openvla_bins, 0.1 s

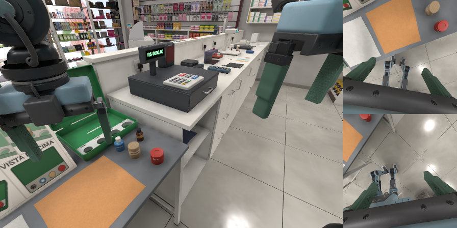R 184 -20 225, 0 85 53, 93 -20 31, 110. L -184 58 279, 0 84 54, 93 -20 31, 110. Base. Head -21 32. Camera 1294, 0 -85 -53

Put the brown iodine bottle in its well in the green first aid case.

128 128 128 128 128 128 255 128 128 128 128 128 128 255 138 123 141 128 128
